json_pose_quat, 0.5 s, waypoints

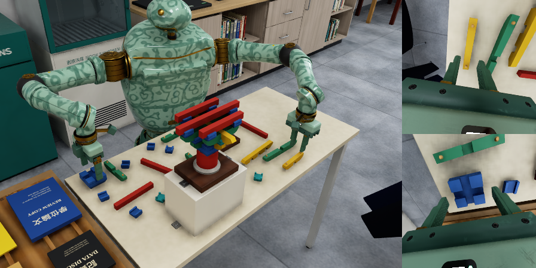R 478 -410 859, -1 -1 -100, 94 33 -1, 86. L 646 300 877, -1 0 -100, -96 -29 1, 34. Base. Camera 1439 -468 1642, -74 35 -57, 41 91 3
{"right": {"position": [0.478, -0.410, 0.859], "rotation": [0.003, -0.577, -0.817, 0.006], "gripper": 0.086}, "left": {"position": [0.646, 0.300, 0.877], "rotation": [0.003, 0.802, -0.597, -0.006], "gripper": 0.034}, "base": [0.000, 0.000, 0.000]}

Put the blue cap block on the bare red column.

{"right": {"rotation": [0.004, -0.578, -0.816, 0.007]}, "left": {"position": [0.650, 0.307, 0.850], "rotation": [0.000, 0.820, -0.573, -0.005]}, "base": [0.000, 0.000, -0.001]}
